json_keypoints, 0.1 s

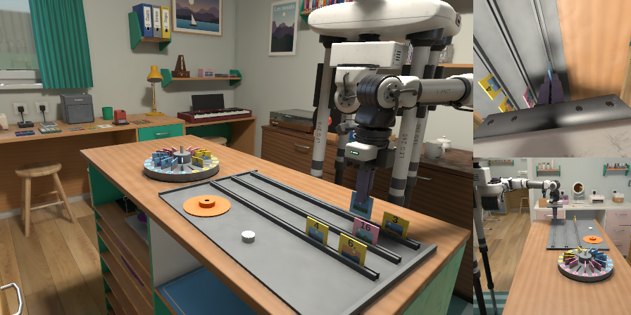R 642 179 71, 1 0 -100, -97 24 -1, 2. Base. Camera 1288 346 336, -74 -60 -29, -63 77 2
{"arm": {"points": [640.4, 179.0, 191.3, 652.1, 176.3, 71.4, 630.9, 181.5, 71.2]}, "base": [0.0, 0.0, 0.000]}

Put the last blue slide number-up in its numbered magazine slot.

{"arm": {"points": [641.9, 165.9, 234.3, 652.8, 163.6, 114.4, 633.3, 168.1, 114.2]}, "base": [-0.1, 0.1, 0.000]}
